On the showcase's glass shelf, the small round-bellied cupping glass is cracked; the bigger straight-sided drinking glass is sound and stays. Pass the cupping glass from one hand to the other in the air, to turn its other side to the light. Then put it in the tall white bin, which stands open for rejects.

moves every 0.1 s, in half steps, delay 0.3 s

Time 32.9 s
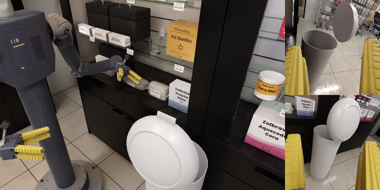C534 R403649392596507526526485405110e261658389 L478652518545507411421456456110e374672599

hold
L500502497500498497500
L502504496499496496497
L506504491500490490500
L509504486501484484494
L509504479502478479500
L512504476501472477496
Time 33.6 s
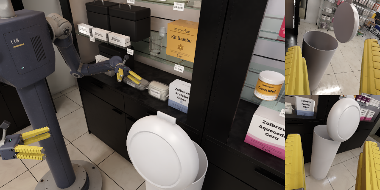C534 R403649392596507526526485405110e261658389 L479652517547506412421458455108e373673597

L513498473501470474500
L511492475501470474497
L511490475501470474500
L512488476501468474496
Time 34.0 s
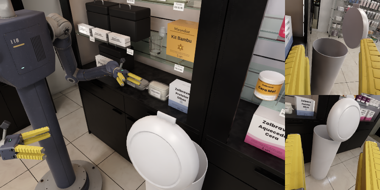C534 R403649392596507526526485405110e261658389 L481653512564497423425472439101e365680582

L514486475500468473500
L516484474498470474497
L518480474497472475500
L521474477494472475500e502508442
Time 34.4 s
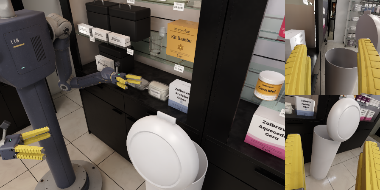C534 R403649392596507526526485405110e261658389 L484651507576486436435484426094e359683568

L521466487492470476497e504508428
L522452496489468478500e500506388
L517454500490474483500e501502396
L508474501e505500456
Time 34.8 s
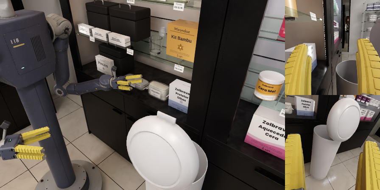C534 R403649392596507526526485405110e261658389 L487646503583470453449493414090e357686553

Le508502514
Le508502531
L500500500e508502529
L505472506496492498500e514502509
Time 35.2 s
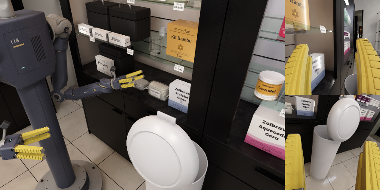C534 R403649392596507526526485405110e261658389 L490639503585459468461492408089e358686537

L510430517491478494497e529504489
L514410519490470497500e553508508
L515424517494472505500e566506533
L513440511497476510500e568504522
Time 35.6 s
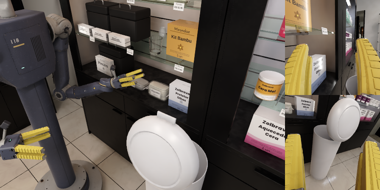C534 R403649392596507526526485405110e261658389 L491635504586458472465491407089e360687542

L513446508499476513500e565504494
L518448511502472516500e568502460
L521450515504468519496
L517456517503464518500
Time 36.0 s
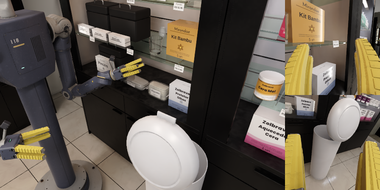C534 R403649392596507526526485405110e261658389 L494620506591460490484487402087e372688546

L514460522500462517500
L510466527497462517500
L506470532497464517497e540478399
L502476533495464516500e549478425
